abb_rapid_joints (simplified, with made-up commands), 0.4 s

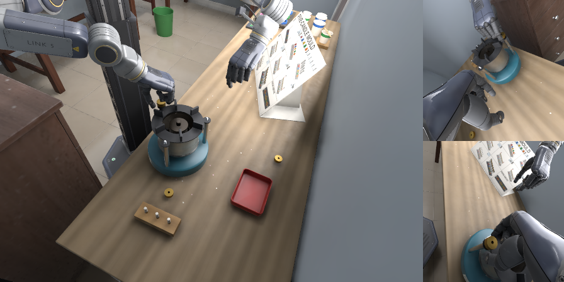R joints 40 99 -103 118 97 -38 -9, 343 -17 168, 1 -1 -100, 13 99 0, 19, tips 15 23 124, 15 71 125, 7 43 73, -10 41 64, -22 39 58. L joints 79 79 -83 108 108 -75 -49, 386 234 193, 0 0 -100, -26 97 0, 21, tips 15 -22 124, 15 -72 125, 6 -44 74, -10 -40 66, -21 -39 59. Torso joints 588. Base. Camera 847 -221 649, -48 41 -77, 55 83 10
T_ROB_R: MoveAbsJ [40.2,99.0,-103.2,118.2,97.2,-37.6,-9.4], v10, fine, tool0;
T_ROB_R: g_MoveTo 18.8;
T_ROB_R: Set_thumb [14.7,23.1,124.0];
T_ROB_R: Set_index [15.1,71.0,125.1];
T_ROB_R: Set_middle [6.6,42.6,72.8];
T_ROB_R: Set_ring [-10.2,40.9,64.1];
T_ROB_R: Set_little [-22.0,39.3,57.7];
T_ROB_L: MoveAbsJ [78.9,78.6,-83.2,108.2,108.3,-74.6,-48.5], v10, fine, tool0;
T_ROB_L: g_MoveTo 20.7;
T_ROB_L: Set_thumb [15.0,-22.1,124.3];
T_ROB_L: Set_index [14.9,-71.8,125.0];
T_ROB_L: Set_middle [6.1,-43.8,74.1];
T_ROB_L: Set_ring [-9.9,-40.2,65.6];
T_ROB_L: Set_little [-21.5,-39.1,59.3];
Set_torso [587.5];
Set_base [0.0,0.0,0.0];

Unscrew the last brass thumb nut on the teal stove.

T_ROB_R: MoveAbsJ [37.4,98.6,-103.3,127.9,59.8,-46.9,50.5], v100, fine, tool0;
T_ROB_R: Set_thumb [14.8,22.8,124.0];
T_ROB_R: Set_index [15.1,70.9,125.0];
T_ROB_R: Set_middle [6.6,42.6,73.1];
T_ROB_R: Set_ring [-10.2,40.0,65.7];
T_ROB_R: Set_little [-20.8,39.3,59.1];
T_ROB_L: MoveAbsJ [78.9,78.5,-83.3,108.2,108.2,-74.6,-48.6], v10, fine, tool0;
T_ROB_L: g_MoveTo 20.4;
T_ROB_L: Set_thumb [15.1,-22.1,124.4];
T_ROB_L: Set_index [14.8,-71.3,125.0];
T_ROB_L: Set_middle [6.0,-44.0,74.4];
T_ROB_L: Set_ring [-9.9,-39.8,65.5];
T_ROB_L: Set_little [-20.8,-39.3,58.9];
Set_base [-0.2,0.0,0.0];
